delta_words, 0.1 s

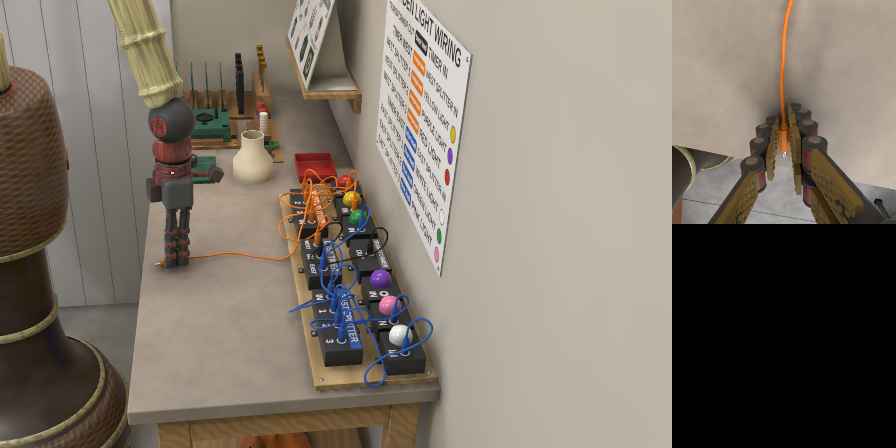R -274 809 1224, -4 100 -3, 44 -1 -90, 10. Base. Camera 831, 2 51 86, 100 -5 0

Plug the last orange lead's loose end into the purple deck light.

R right 8 up 27 near 1 tipaway 3 cw 1 tipright 2 close 4 B500500500
